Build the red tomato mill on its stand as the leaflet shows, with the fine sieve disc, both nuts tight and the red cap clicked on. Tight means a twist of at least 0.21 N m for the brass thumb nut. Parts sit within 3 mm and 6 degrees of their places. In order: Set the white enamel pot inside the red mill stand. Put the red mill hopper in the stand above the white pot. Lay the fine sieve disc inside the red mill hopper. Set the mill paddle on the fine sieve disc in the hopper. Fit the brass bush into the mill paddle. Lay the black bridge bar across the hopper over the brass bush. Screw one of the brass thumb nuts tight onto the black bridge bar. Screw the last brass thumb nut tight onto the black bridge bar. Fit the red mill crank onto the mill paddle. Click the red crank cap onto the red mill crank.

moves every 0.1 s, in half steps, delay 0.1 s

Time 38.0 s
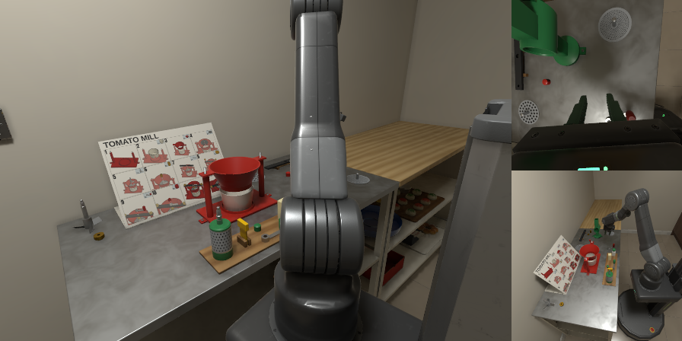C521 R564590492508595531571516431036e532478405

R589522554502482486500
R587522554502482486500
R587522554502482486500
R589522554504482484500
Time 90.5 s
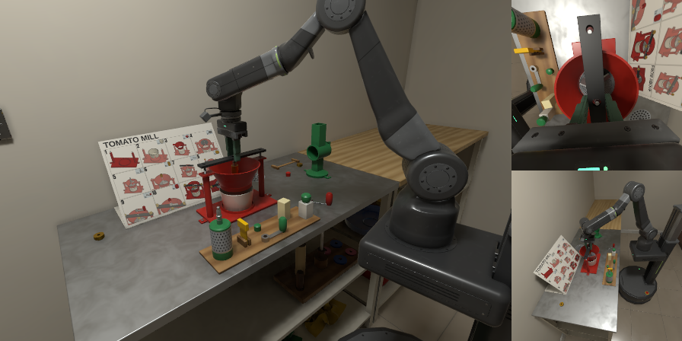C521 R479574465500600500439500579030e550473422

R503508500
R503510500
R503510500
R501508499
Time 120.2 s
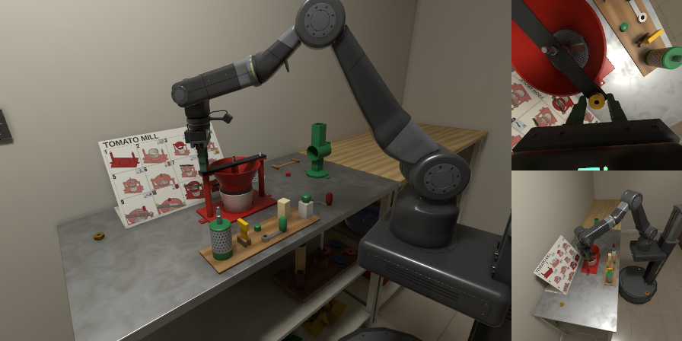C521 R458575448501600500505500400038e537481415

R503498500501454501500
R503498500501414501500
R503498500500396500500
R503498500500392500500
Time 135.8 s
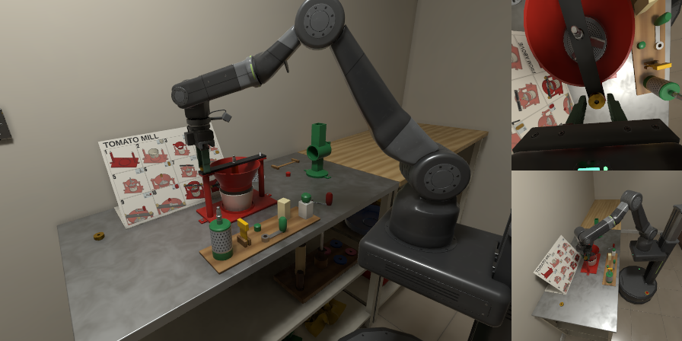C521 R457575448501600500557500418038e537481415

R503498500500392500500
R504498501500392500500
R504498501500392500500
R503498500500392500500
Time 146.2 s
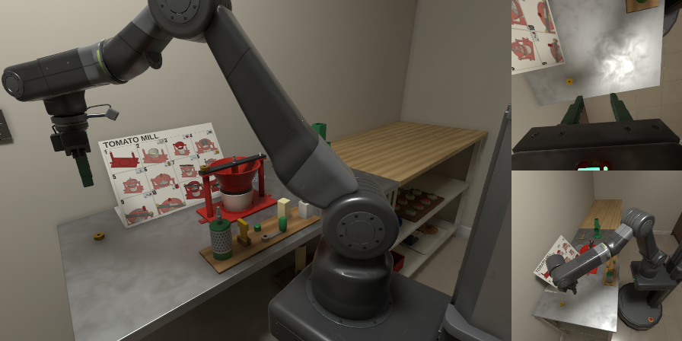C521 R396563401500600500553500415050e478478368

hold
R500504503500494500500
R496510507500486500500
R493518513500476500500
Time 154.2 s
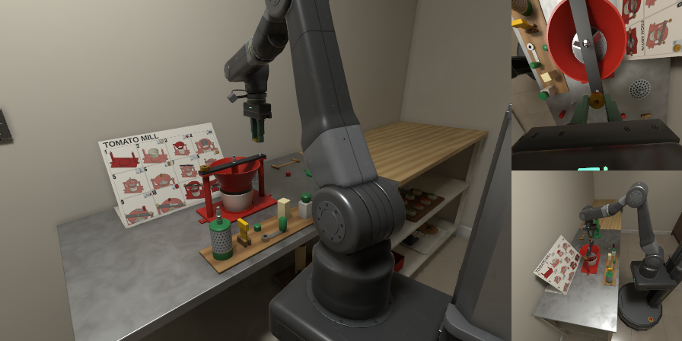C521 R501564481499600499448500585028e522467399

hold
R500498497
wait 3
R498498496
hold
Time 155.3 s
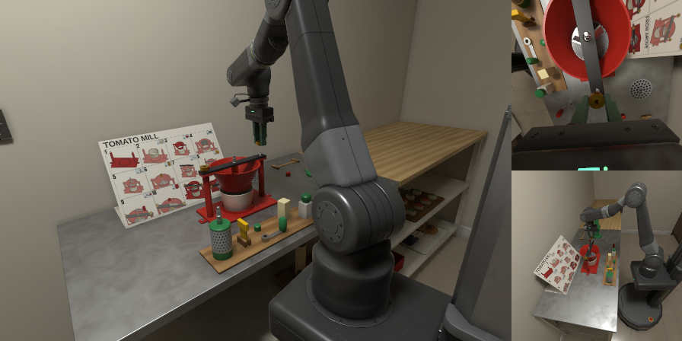C521 R502566482500600500446500584028e522468400

R500500497
R500504497
R501508499
R501510499
R501510499
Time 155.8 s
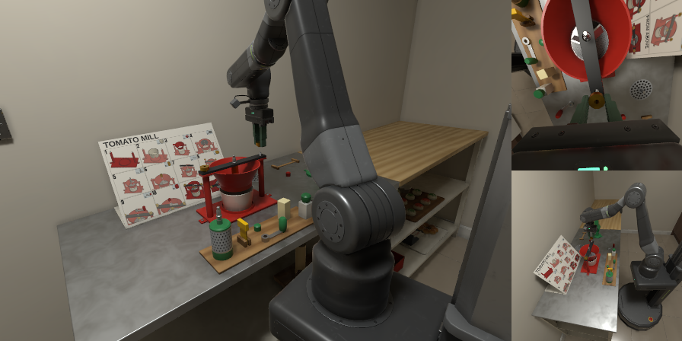C521 R502568482500600500446500584028e522468401

R500508497
R500508497
R500508497
R500508497
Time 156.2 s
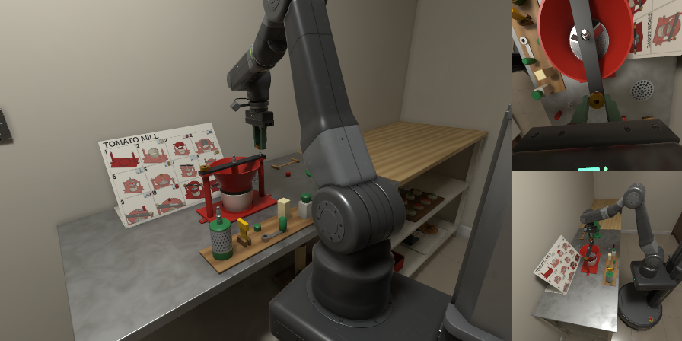C521 R502570482500600500446500584028e521469401

R501508496
R501508496
R501508499
R501508499
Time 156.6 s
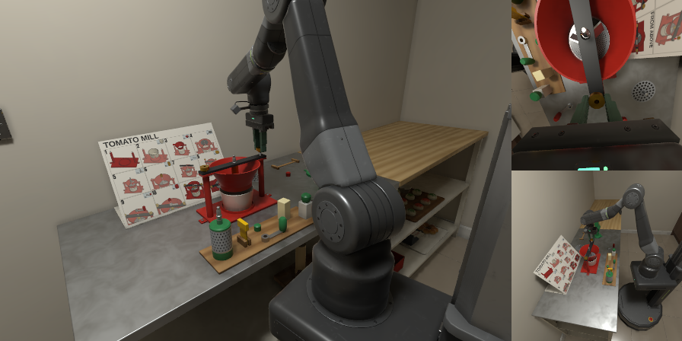C521 R502572482500600500446500584028e521469402

R500506497
R500506497
R500504497
R501504496
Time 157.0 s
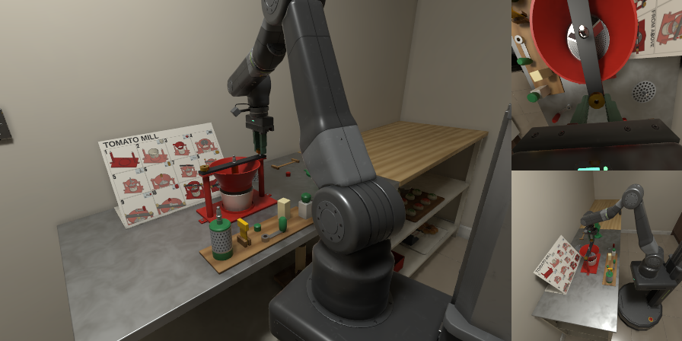C521 R502574482500600500446500584028e520470403

R501504496
R501506496
hold
R500498497
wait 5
R501498496500542500500
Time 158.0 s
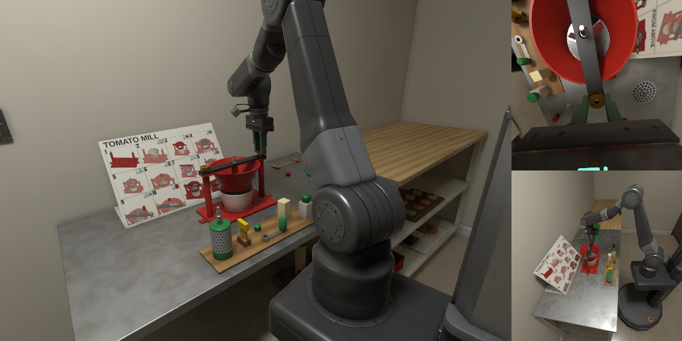C521 R502574482500600500446500584028e520470403

R501498496500584500500
R501498496500598500500
R501498496500600500500
R501498496499600501500
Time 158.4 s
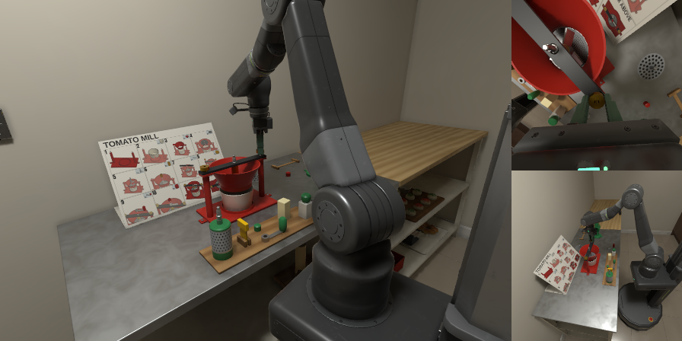C521 R502574482500600500503500600028e520470403

R500498497499600501500
R500498497500600500500
R500498497500600500500
R500498497499600501500
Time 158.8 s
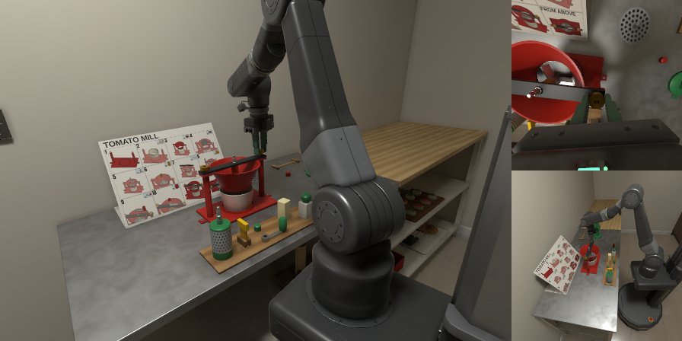C521 R502574482500600500571500570028e520470403

R500498497500600500500
R500498497501600501500
R500498497500600503500
R501498499500600503500
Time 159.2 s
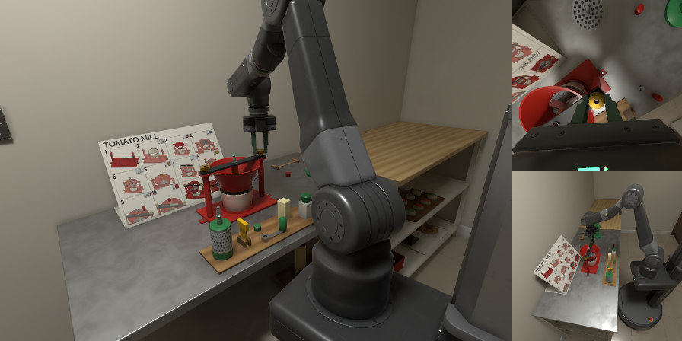C521 R502574482500600500600500501028e520470403

R503498497501600501500
R503498497501600501500
R503498497501600501500
R503498497501600501500
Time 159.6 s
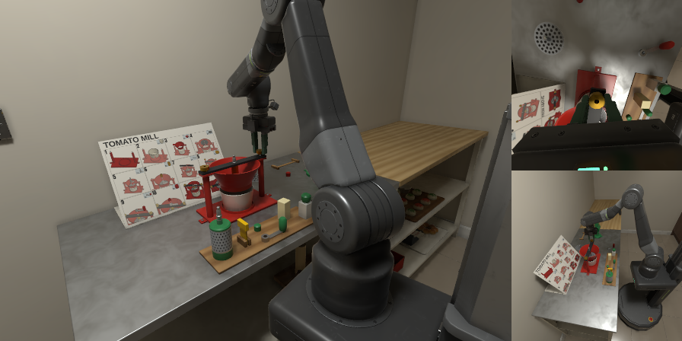C521 R501574482500600500573500432028e520470403

R503498497501600501500
R503498497501602501500
R501498496501602501500
R503498494501600501500
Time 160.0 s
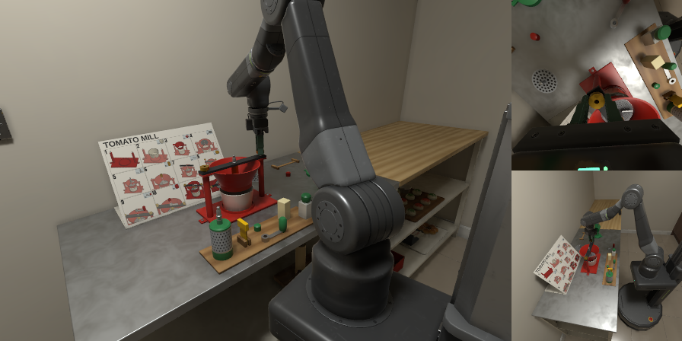C521 R501574482500600500504500400028e520470403

R503498494500600500500
R503498494500600500500
R503498494500592500500
R503498494500558500500
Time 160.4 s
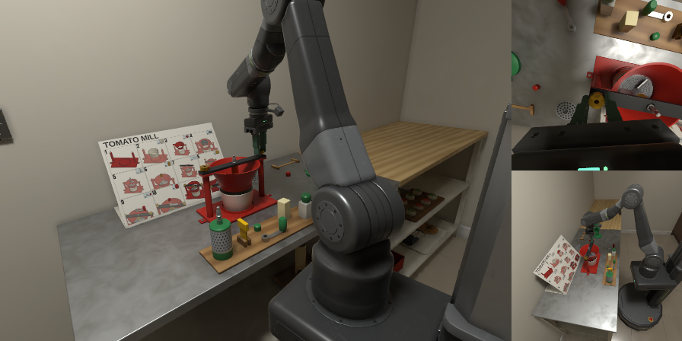C521 R501574482500600500435500424028e520470403

hold
hold
R503498494500500500500
R500498497
hold
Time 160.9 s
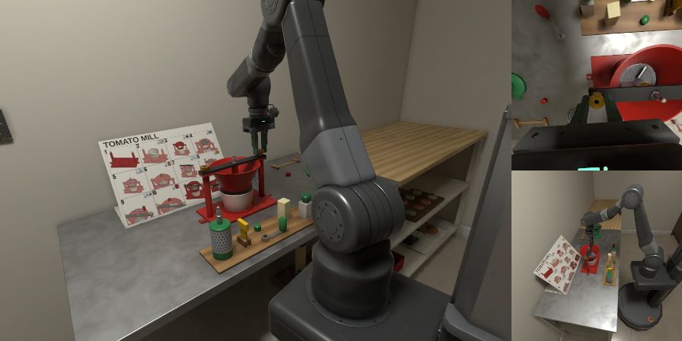C521 R501574482500600500423500437028e520470403

hold
hold
R500498497500500500510
hold
hold
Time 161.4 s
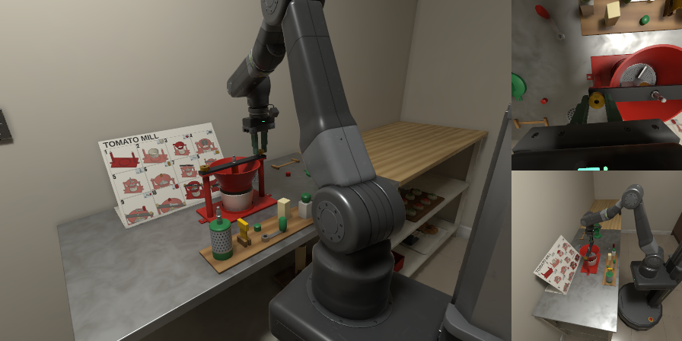C521 R501574482500600500423500437029e520470403

hold
R500498497500496500500
R501498496500462500500
R503500494500420500500
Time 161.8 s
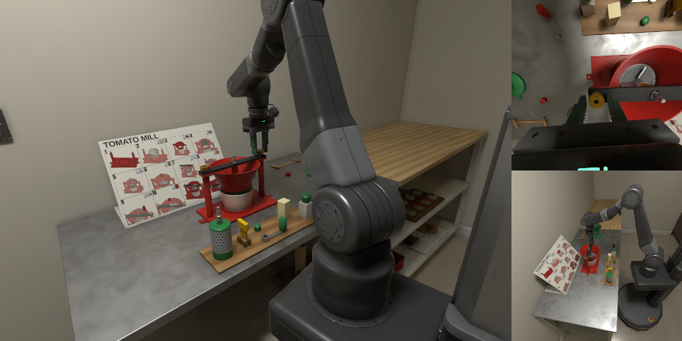C521 R501574482500600500426500433038e520470403

R503500494500398500500
R503498497500394500500
R501498499500392500500
R500498497501392499500
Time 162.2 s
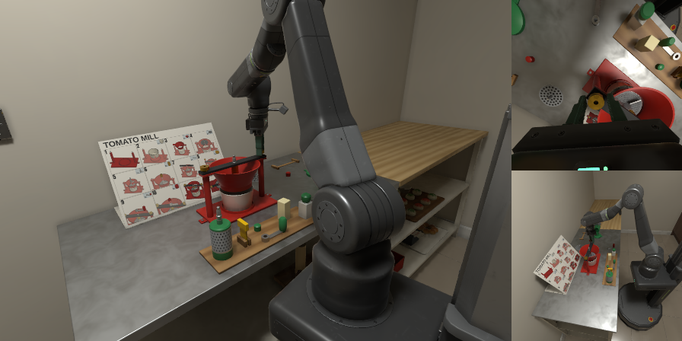C521 R502575482500600500493500400038e520470403

R500498497501392499500
R500498497500392500500
R500498497500394500500
R500498497500394500500
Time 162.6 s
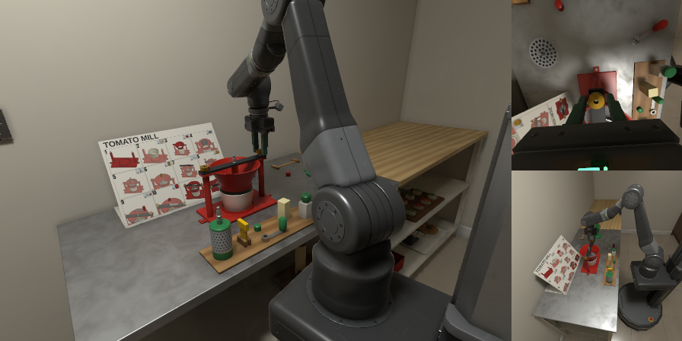C521 R502575482500600500569500427038e520470403

R501498496500392500500
R503498497500392500500
R501498499500392500500
R500498497501392499500
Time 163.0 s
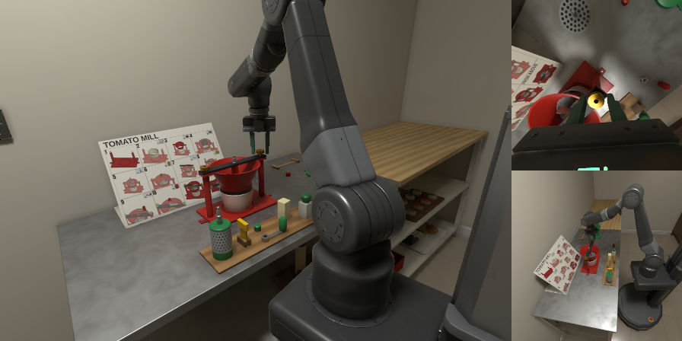C521 R502575482499600500600501501038e521470403

R500498497501392499500
R500498497500392500500
R501498499500394500500
R501498499501394499500
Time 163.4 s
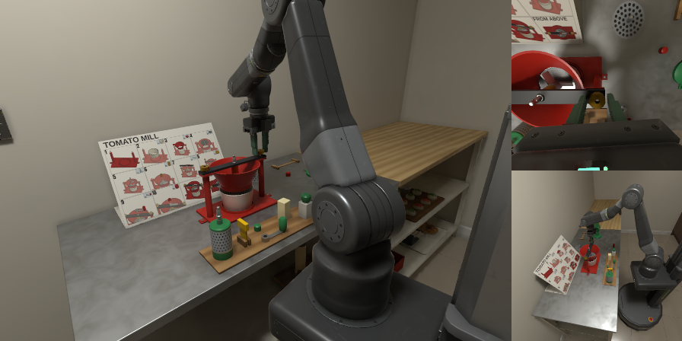C521 R502575482499600500567501574038e520470403

R501498496501392499500
R501498496500392500500
R500498497500392500500
R500500497501392499500
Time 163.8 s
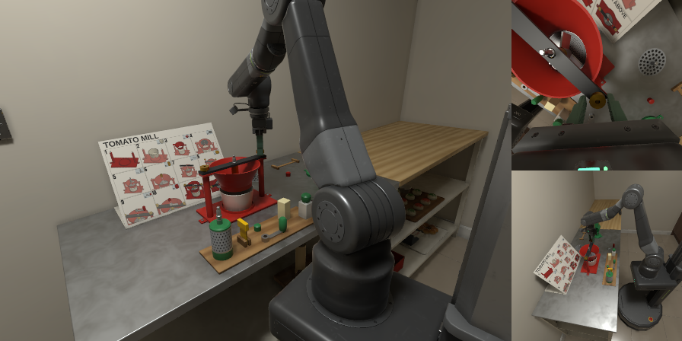C521 R502574482500600499492500600038e520470403

R500500497501392499500
R500498497500394500500
R501498499500394500500
R503498497500392500500
